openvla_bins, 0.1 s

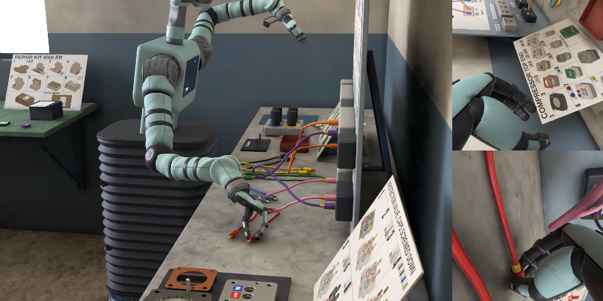R 70 217 1570, -13 91 -38, 92 -3 -39, 8, tips 12 27 104, 17 49 106, 3 48 105. L 314 -467 2573, 62 72 31, -16 -27 95, 27, tips 13 -19 104, 18 -59 105, 3 -59 105. Base. Camera 659, -2 -96 -28

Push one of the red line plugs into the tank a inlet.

128 126 128 128 128 128 0 129 130 127 127 126 127 128 128 128 128 128 128 128 128 128 86 128 128 128 128 128 128 128 128 128 128 128 128
